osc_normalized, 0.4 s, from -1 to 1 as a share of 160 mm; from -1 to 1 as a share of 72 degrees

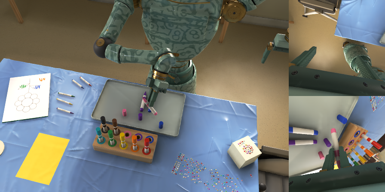R 547 -48 112, 60 -17 -78, 69 59 41, 14. L 362 440 304, 0 0 -100, 0 -100 0, 110. Base. Camera 1195 73 1046, -58 -13 -80, -23 97 1

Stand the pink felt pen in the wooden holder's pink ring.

[0.481, -0.219, 0.103, -0.204, -0.014, 0.117, 1.00, 0.000, 0.000, 0.000, 0.000, 0.000, 0.000, -1.00, 0.000, 0.000, 0.000]
